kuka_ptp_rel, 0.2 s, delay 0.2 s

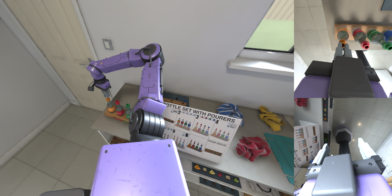R joints 143 19 59 83 103 110 -166, 483 -73 433, 0 0 -100, 0 -100 0, 94. L joints 148 60 -129 101 92 -85 -87, -185 608 212, 0 0 -100, 82 -57 0, 9. Torso joints 825. Base. Head 85 46. Camera 57 81 703, 6 69 -72, 100 -9 0

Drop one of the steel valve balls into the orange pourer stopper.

L: PTP_REL {A1 0.01, A2 0.07, A3 0.24, A4 0.07, A5 -0.01, A6 0.35, A7 -0.17}
L: GRIP(0.0)
